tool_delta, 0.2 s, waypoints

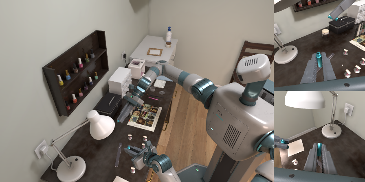R -97 830 782, -55 59 -59, -59 22 78, 12. L -46 890 618, -60 48 64, 73 -1 69, 15. Camera 1094, 0 62 79, 100 0 0

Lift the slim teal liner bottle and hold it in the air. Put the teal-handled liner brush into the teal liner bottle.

R528448515517521489495 L516486480496500502494
